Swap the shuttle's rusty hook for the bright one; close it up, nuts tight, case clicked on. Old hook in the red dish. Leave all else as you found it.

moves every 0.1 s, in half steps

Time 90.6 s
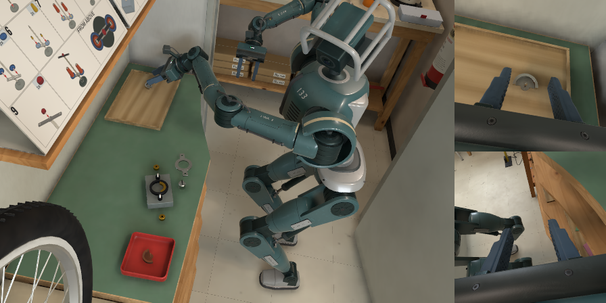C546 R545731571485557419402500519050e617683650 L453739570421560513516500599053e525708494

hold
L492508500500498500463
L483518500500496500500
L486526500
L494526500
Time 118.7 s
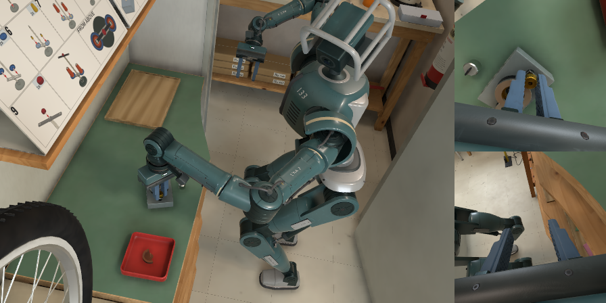C546 R545731571485557419402500519050e617683651 L478742434500600500423500436016e545702404

L500500500500544500500e506494497
L500500500500584500500
L500500500500606500500
L500500500501608499500
L500500500501610499500
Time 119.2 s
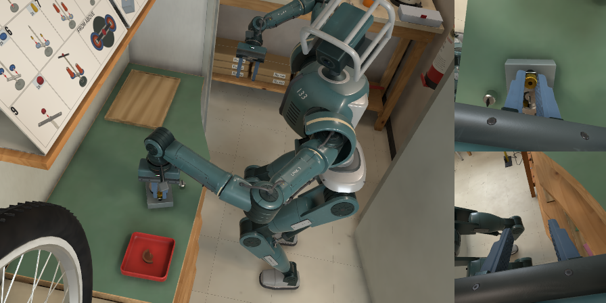C546 R545731571485557419402500519050e617683650 L478742434500600500400500500016e545701404

L500500500501610499500
L500500500501610499500
L500500500501610499500
L500500500500610497500e499496501
L500500500500610497500
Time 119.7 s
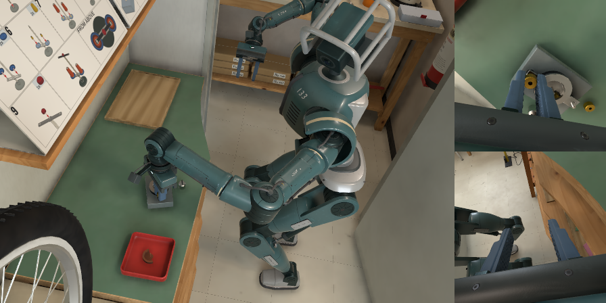C546 R545731571485557419402500519050e617683651 L478742434500600500444500583016e545701404

L500500500501610499500
L500500500501612499500
L500500500501610499500
L500500500501610499500
L500500500500610500500
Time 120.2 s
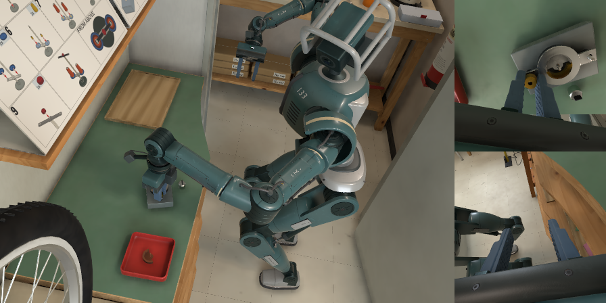C546 R545731571485557419402500519050e617683651 L478742434500600500538500592016e545702404

L500500500500610500500e500494500
L500500500500610497500
L500500500500610497500
L500500500501610499500
L500500500501610499500
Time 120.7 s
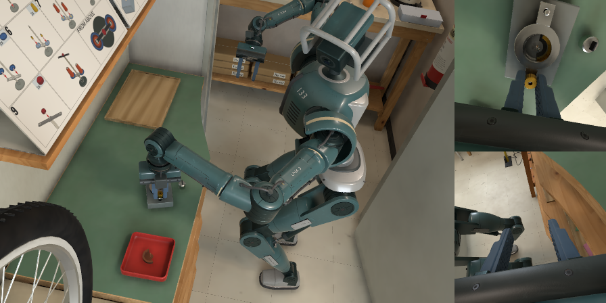C546 R545731571485557419402500519050e617683651 L478742434500600500599500510016e545701404

L500500500501612499500
L500500500501610499500
L500500500500610497500
L501500501500610497500
L501500501500610497500
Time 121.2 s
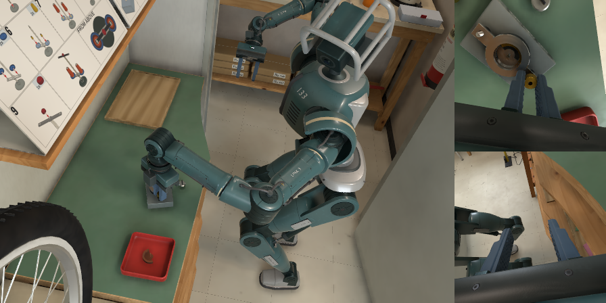C546 R545731571485557419402500519050e617683651 L478742434500600500564500423016e545702404

L501500501500610497500e499496501
L500500500500610497500
L500500500500604497500
L500500500500568500500
L500500500500528500500
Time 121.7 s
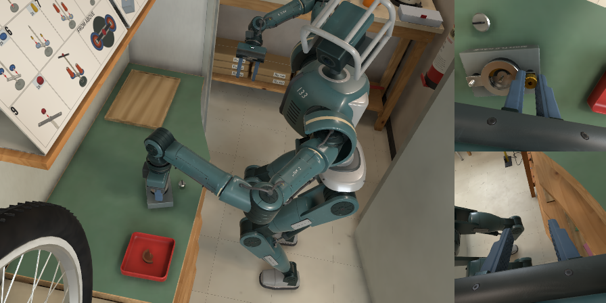C546 R545731571485557419402500519050e617683651 L478742434500600500490500400016e545702404

hold
hold
L500500500500500500510
L500500500500500500508
hold
hold
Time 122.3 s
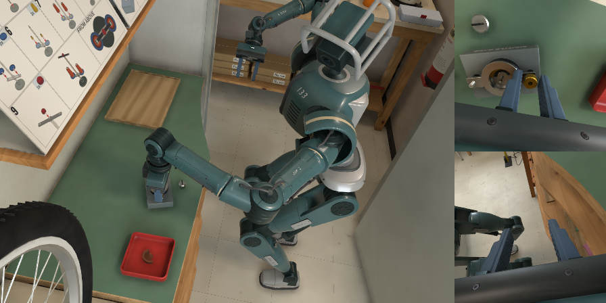C546 R545731571485557419402500519050e617683651 L478742434500600500489500401024e545702404

L500500500500492500500
L500500500500456500500
L500500500500416500500
L500500500500394500500e499496501
L500500500499390501500
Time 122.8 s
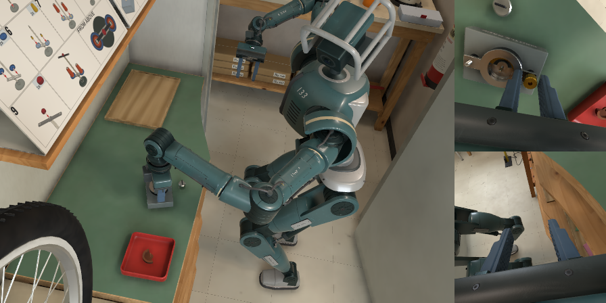C546 R545731571485557419402500519050e617683651 L478742434500600500528500404024e545702404

L500498500499390501500
L501500501500390500500
L500500500500390500500
L500502500499390501500
L500500500499390501500e500496500
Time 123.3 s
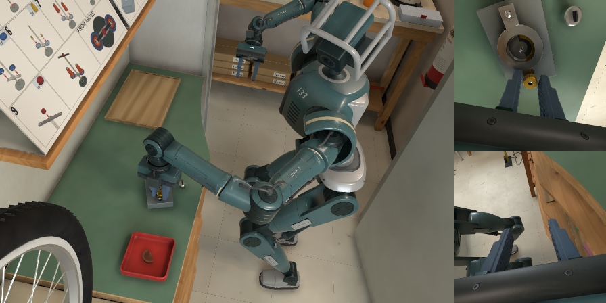C546 R545731571485557419402500519050e617683651 L478742434500600500596500470024e545702404

L500500500499390501500
L500498500500388503500
L500500500500388503500
L500500500500390500500
L500502500500390500500e499496501
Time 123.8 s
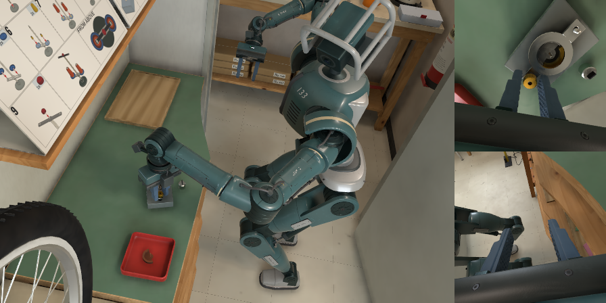C546 R545731571485557419402500519050e617683651 L478742434500600500577500563024e545702404

L500500500499390501500
L500498500499390501500
L500500500500392500500
L500502500500392500500
L500500500499390501500
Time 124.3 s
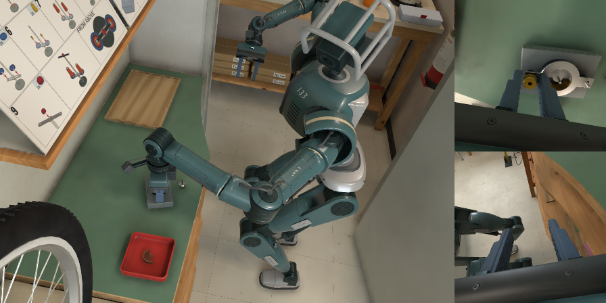C546 R545731571485557419402500519050e617683651 L478742434500600500482500598024e545702404

L500500500499388501500e500496500
L500500500499390501500
L500500500499388501500
L500500500499388501500
L500500500501390501500
